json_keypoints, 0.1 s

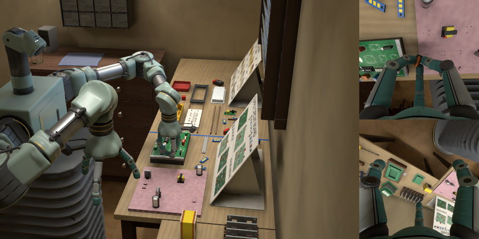R 386 -320 318, 0 0 -100, 0 100 0, 142, tips 0 -82 147, 71 41 147, -71 41 147. L 466 232 76, 2 3 -100, 43 -90 -1, 10, tips 0 12 146, 13 -7 147, -11 -4 146. Base. Camera 708 -1236 984, -12 88 -46, 99 14 0
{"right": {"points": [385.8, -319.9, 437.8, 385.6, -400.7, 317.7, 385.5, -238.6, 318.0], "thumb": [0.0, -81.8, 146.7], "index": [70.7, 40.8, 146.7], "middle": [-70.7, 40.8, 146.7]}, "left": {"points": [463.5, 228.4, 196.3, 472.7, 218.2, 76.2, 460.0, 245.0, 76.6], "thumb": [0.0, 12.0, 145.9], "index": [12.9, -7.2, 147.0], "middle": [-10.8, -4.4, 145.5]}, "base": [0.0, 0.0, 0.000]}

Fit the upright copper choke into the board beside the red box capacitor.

{"right": {"points": [386.0, -319.1, 438.0, 385.6, -400.1, 317.9, 385.6, -238.0, 318.0]}, "left": {"points": [471.0, 301.0, 195.9, 477.5, 294.8, 75.8, 479.7, 314.7, 76.6], "thumb": [0.0, 9.6, 144.6], "index": [5.8, -3.2, 143.2], "middle": [-5.8, -5.4, 144.5]}, "base": [0.1, -0.1, 0.000]}
